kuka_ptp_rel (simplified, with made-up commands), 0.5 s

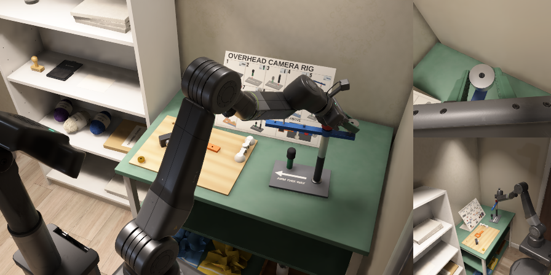R joints 12 40 80 -60 31 -99, 711 -269 283, 51 -56 -65, -74 -67 0, 39. Torso joints 415. Camera -343 -483 1143, 60 43 -67, 56 -83 -3

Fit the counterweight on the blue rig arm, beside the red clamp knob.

PTP_REL {A1 0.13, A2 0.51, A3 0.72, A4 -1.74, A5 -0.70, A6 1.95}
GRIP(0.0)
